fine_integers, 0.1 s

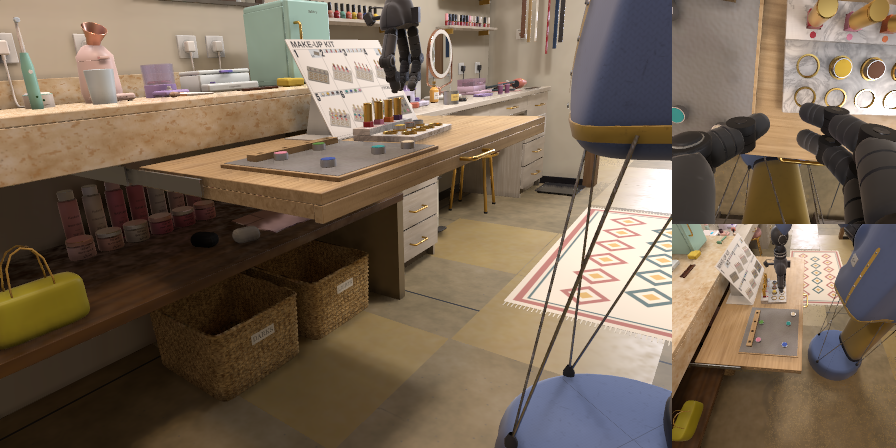R 532 -89 957, 0 -4 -100, -15 -99 4, 28, tips 0 -26 176, 15 24 178, -15 25 179. Base. Camera 164 985 987, 44 -84 -31, -89 -44 -7
53168,-8889,95717,30927,-2405,91,2801,0,-2597,17614,1517,2444,17765,-1517,2465,17853,0,0,0

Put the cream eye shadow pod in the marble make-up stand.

51003,-3733,95003,31008,-2404,6,2794,0,-2550,17571,1517,2452,17759,-1517,2454,17858,-2,-3,-2
